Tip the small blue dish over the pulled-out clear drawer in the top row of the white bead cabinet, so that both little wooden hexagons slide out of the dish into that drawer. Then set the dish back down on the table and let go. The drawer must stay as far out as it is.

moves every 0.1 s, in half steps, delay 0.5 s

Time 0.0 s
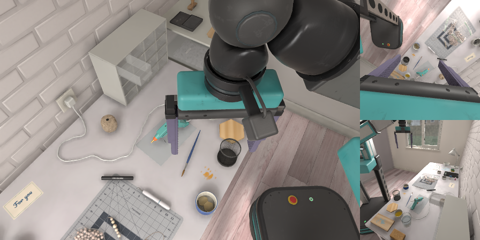C557 R517606303500600500400500496128e539546304

hold
R500504500
R500518500e500518500
R500534500e500534500
R500546500e500546500
R499552502e501550503
R499550502e500550500
R500546500e500546500
R500544500e500544500
R502540501e502540501
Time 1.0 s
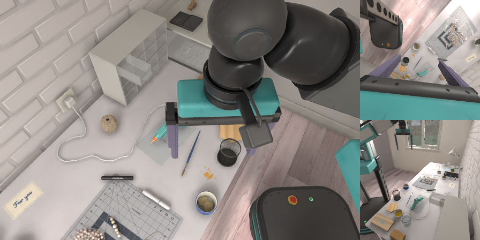C557 R516611303500600500400500496128e539550303

R502536501e502538501
R500526500e500528500
hold
hold
hold
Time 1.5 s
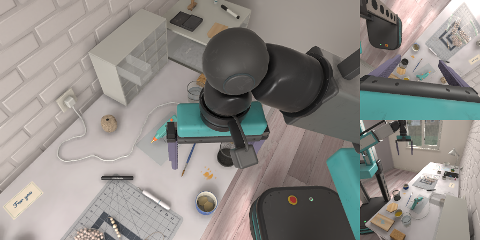C557 R516624303500600500400500496128e539563303

hold
hold
R500504500
R497516501496502500500
R496532500489506499500
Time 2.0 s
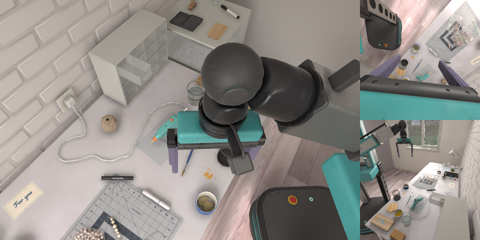C557 R516628303500600500400500496128e539569303

R496554500482508500500
R498572499479508501500
R504588502477510502500
R509596504475510501500
R513600505475508501500
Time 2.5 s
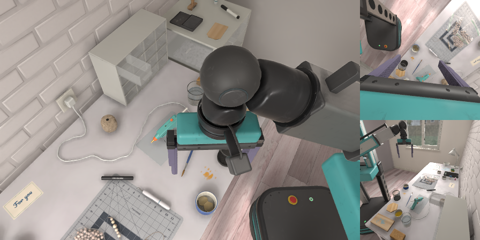C557 R516631303500600498400500497128e539570304

R515600505475508501500
R517598506476508504500
R516598508479508503500
R516598508479506503500
R513598509479506503500
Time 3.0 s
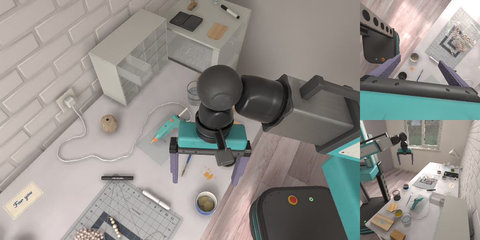C557 R517652303499597478400500505128e541588315

R513596509480506504500
R512594511483508503500
R509584509485506504500
R505572507487504503500
R504552504490502502500
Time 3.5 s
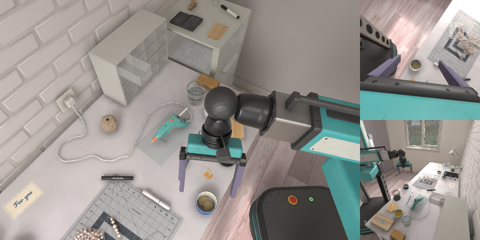C557 R521679305495590458401500512128e548615328

R504534502496502500500
R501516503497502501500
hold
hold
hold
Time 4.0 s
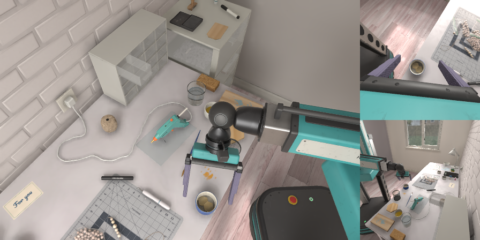C557 R523701307490583445401500517128e554639338

R502516501498500499500
R504536502496502500500
R502558501492504503500
R502570501490504502500
R502570501493502501500
